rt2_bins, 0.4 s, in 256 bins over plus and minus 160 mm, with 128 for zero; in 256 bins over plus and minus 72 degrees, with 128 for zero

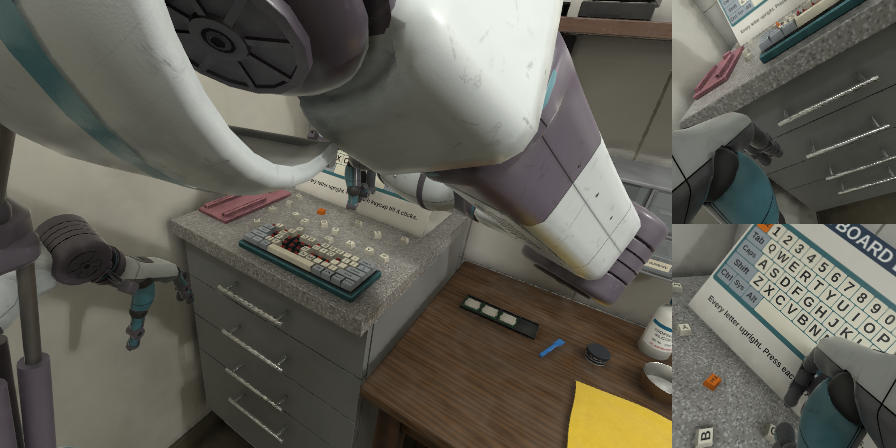R 685 -74 927, -1 1 -100, 100 -3 -1, 9, tips 24 37 133, 26 79 135, 9 55 93. L 292 200 782, 2 2 -100, -100 1 -2, 119, tips 22 14 152, 30 -130 154, 6 -130 154. Base. Camera -162 -305 1332, 84 28 -47, 35 -93 7

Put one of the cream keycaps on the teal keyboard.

0 131 121 117 128 128 123 235 128 128 128 128 128 128 128 128 128 128 128 128 128 128 128 0 128 128 128 128 128 128 128 128 128 128 128 128
